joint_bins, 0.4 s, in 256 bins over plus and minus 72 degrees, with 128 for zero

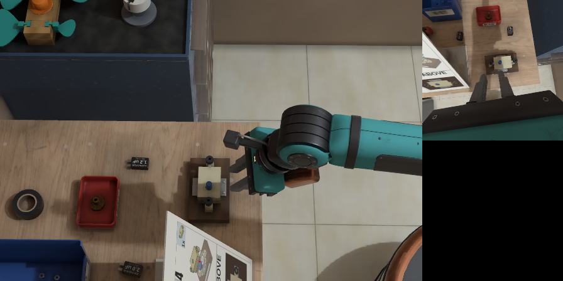R joints 12 -7 100 1 58 164, 676 -129 177, 47 -9 -88, 4 -99 12, 25. Camera 719 407 1363, 0 -46 -89, -100 3 -2

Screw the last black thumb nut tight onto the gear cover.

128 128 128 128 128 128 59
